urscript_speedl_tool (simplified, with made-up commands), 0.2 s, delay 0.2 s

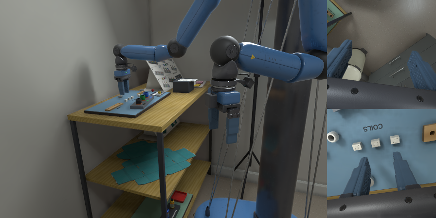R -235 274 1233, 0 100 0, -38 0 -93, 40. L 155 260 587, 0 100 0, 24 0 -97, 94. Base. Camera 1200, -1 30 95, 100 5 0

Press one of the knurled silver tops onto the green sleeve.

right: speedl(in_tool([-0.094, -0.068, 0.017, 0.00, 0.00, 0.00]), a=5)
right: rq_move(147)
left: speedl(in_tool([0.000, 0.000, 0.000, 0.00, 0.00, 0.00]), a=5)
left: rq_move(0)
set_base([0.000, 0.000, 0.00])
